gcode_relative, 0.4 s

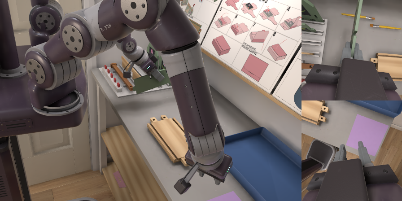R 406 -428 184, 40 30 -87, 60 -80 0, 34. L 485 163 148, 68 5 -73, 5 -100 -2, 10. Base. Camera 54 -876 734, 30 79 -53, 95 -32 7

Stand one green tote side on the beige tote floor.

T1 G91 G1 X0.3 Y0.0 Z-0.2
T2 G91 G1 X9.6 Y-96.5 Z-6.6 A0.3 B1.2 C-32.0 S0.0
